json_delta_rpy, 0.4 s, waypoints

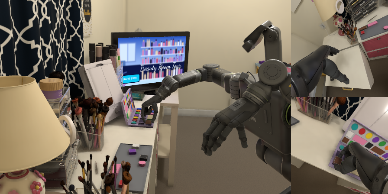R 465 -427 32, 7 19 -98, 94 -33 0, 15, tips 15 26 124, 15 66 125, 7 45 64, -10 42 58, -22 41 52. L 444 306 228, 0 0 -100, -100 0 0, 96, tips 15 12 123, 21 -106 124, 4 -106 125, -13 -107 122, -28 -104 102. Camera 837 956 568, -24 -93 -28, -97 24 3

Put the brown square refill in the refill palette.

{"right": {"position": {"x": -0.8, "y": 0.3, "z": -6.2}, "grip": 0.00, "thumb": {"thumb_x": 0.0, "thumb_y": 2.0, "thumb_z": 0.0}, "index": {"index_x": 0.0, "index_y": -2.0, "index_z": 0.0}, "middle": {"middle_x": 0.0, "middle_y": -0.1, "middle_z": 0.6}, "ring": {"ring_x": -0.1, "ring_y": -0.2, "ring_z": 0.2}, "little": {"little_x": 0.7, "little_y": -0.8, "little_z": 0.6}}, "left": {"position": {"x": -0.1, "y": 0.0, "z": 0.0}, "rotation": {"roll": -0.1, "pitch": 0.0, "yaw": 0.0}}}
